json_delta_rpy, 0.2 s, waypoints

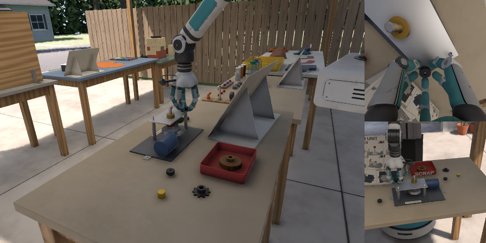R 685 21 108, 0 0 -100, 24 -97 0, 34, tips 0 -25 147, 24 -7 146, 14 20 146, -15 20 147, -24 -8 146. Camera 44 775 438, 61 -70 -37, -76 -65 -3

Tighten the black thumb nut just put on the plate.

{"arm": {"position": {"x": 0.0, "y": 0.4, "z": -0.1}, "rotation": {"roll": 0.3, "pitch": 0.1, "yaw": 26.5}, "grip": 0.21, "thumb": {"thumb_x": 0.0, "thumb_y": 0.7, "thumb_z": -0.6}, "index": {"index_x": 0.2, "index_y": 0.0, "index_z": 0.0}, "middle": {"middle_x": 0.1, "middle_y": 0.1, "middle_z": 0.0}, "ring": {"ring_x": 0.1, "ring_y": -0.1, "ring_z": 0.0}, "little": {"little_x": 0.1, "little_y": 0.1, "little_z": 0.0}}}
